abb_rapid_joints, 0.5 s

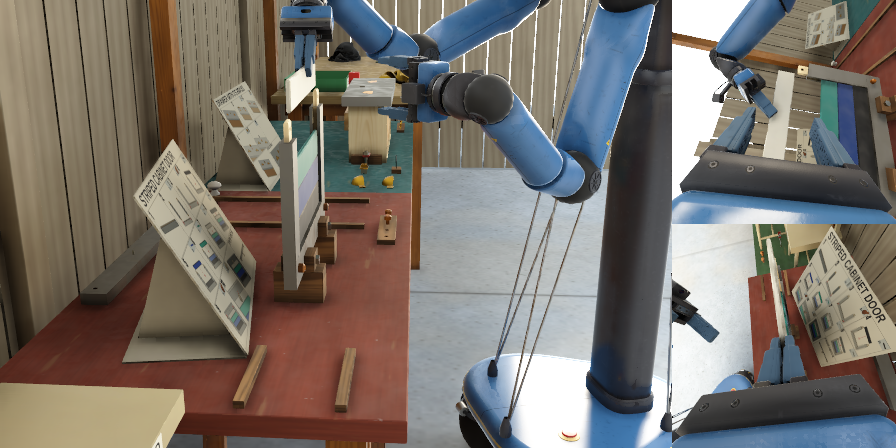R joints -22 61 69 32 -101 142, 677 147 404, 17 62 -76, 96 -27 0, 7. L joints 33 19 110 92 -93 39, 543 254 379, 50 -87 0, 0 0 -100, 76. Torso joints 594. Base. Camera 871 1573 555, -16 -94 -30, -98 18 -1
T_ROB_R: MoveAbsJ [-21.9,61.3,69.5,31.6,-101.5,142.1], vmax, fine, tool0;
T_ROB_R: g_MoveTo 6.8;
T_ROB_L: MoveAbsJ [33.3,18.9,110.4,92.4,-92.7,39.3], vmax, fine, tool0;
T_ROB_L: g_MoveTo 76.4;
Set_torso [593.5];
Set_base [0.0,0.0,0.0];

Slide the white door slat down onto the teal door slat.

T_ROB_R: MoveAbsJ [-22.2,60.7,69.1,30.6,-101.2,141.5], vmax, fine, tool0;
T_ROB_R: g_MoveTo 0.0;
T_ROB_L: MoveAbsJ [33.3,19.0,110.3,92.5,-92.8,39.3], vmax, fine, tool0;
Set_base [-0.1,-0.1,0.0];
